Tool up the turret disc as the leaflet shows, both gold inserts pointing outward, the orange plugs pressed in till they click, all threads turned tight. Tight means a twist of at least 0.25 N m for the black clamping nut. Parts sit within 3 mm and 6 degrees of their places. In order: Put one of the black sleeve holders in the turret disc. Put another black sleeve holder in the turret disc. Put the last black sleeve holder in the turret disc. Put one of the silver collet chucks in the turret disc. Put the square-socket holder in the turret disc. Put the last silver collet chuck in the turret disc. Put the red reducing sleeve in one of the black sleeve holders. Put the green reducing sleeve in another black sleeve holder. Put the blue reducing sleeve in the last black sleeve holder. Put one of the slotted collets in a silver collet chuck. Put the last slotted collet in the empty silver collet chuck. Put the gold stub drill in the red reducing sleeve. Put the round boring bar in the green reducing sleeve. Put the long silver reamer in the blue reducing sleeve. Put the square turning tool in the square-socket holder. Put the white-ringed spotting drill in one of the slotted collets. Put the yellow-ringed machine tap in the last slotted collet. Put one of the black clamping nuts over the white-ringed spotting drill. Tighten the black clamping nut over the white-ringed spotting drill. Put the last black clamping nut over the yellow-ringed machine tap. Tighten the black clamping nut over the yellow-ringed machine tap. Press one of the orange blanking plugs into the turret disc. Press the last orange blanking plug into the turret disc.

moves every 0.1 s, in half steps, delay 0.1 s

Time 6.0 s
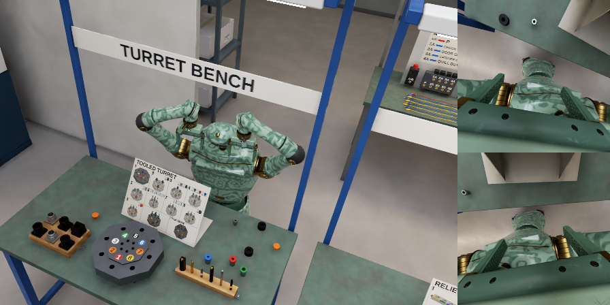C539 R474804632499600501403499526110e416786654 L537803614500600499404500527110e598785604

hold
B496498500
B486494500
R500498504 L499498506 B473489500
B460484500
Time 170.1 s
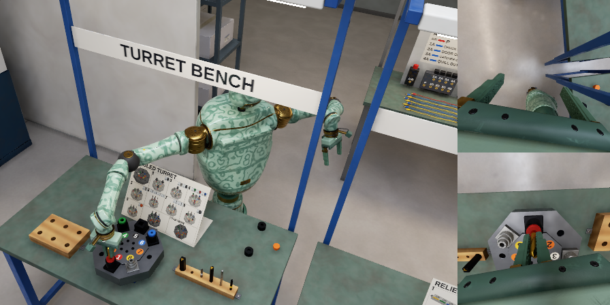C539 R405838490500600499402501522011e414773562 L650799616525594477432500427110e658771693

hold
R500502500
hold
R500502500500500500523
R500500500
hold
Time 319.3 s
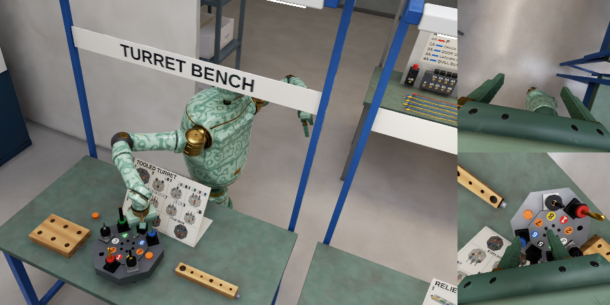C539 R430822509499600500410499456050e401758576 L628799673531594488463500407110e607771748

B460485448
B456483442
B454482438
B453482437
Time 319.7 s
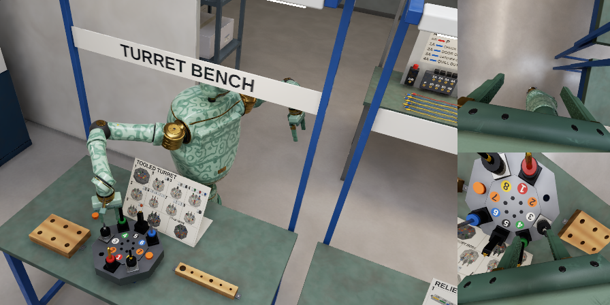C539 R388822530500600500404500471050e372758600 L611799659529594483449500414110e603771737

B455483439
B459484445
B466487455
R505498498 B473490465
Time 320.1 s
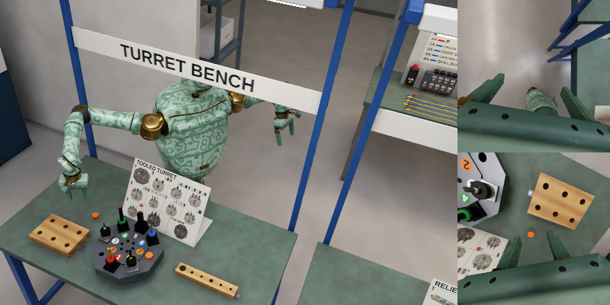C539 R352822556500600499401500486050e347758628 L592799648527594478436500423110e597771726

B483493478
hold
hold
hold
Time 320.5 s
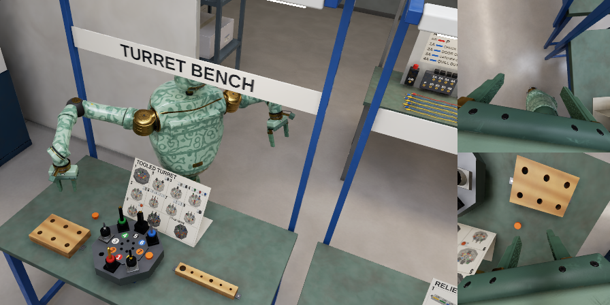C539 R344822563500600499400500490050e342758636 L588799646526594477433500426110e596771723

hold
hold
hold
hold
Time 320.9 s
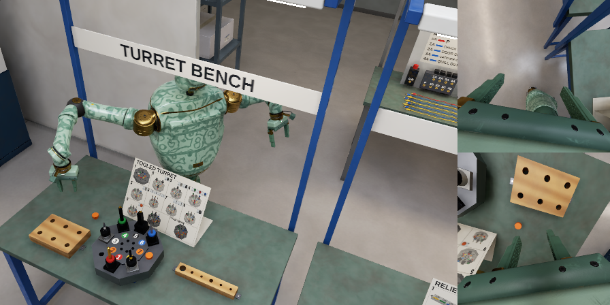C539 R344822563500600500400500490050e342758635 L588799646525594477433500426110e596771723

hold
hold
hold
R512524508500514500500
